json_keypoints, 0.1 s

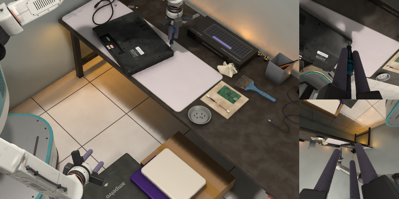R 473 -185 160, 22 79 -57, -70 -28 -66, 48. L 761 485 128, 0 0 -100, 98 -18 0, 17. Camera 648 -1043 1582, 1 62 -78, 100 2 3
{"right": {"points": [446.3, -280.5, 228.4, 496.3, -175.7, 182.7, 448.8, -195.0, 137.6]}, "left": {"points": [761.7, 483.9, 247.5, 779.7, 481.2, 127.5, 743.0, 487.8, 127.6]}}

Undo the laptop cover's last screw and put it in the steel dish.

{"left": {"points": [760.7, 484.9, 247.8, 769.5, 479.5, 127.8, 752.3, 490.1, 127.8]}}
